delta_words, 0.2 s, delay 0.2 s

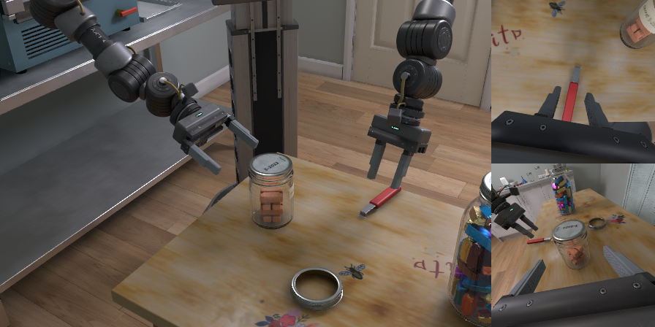R -49 580 974, 72 41 -56, -62 0 -79, 110. L 256 643 962, -30 91 -30, -71 0 71, 46. Camera 705, -2 53 85, 100 4 0

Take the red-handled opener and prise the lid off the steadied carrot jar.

R right 33 down 20 near 23 tipaway 0 L left 1 down 18 away 1 tipaway 0
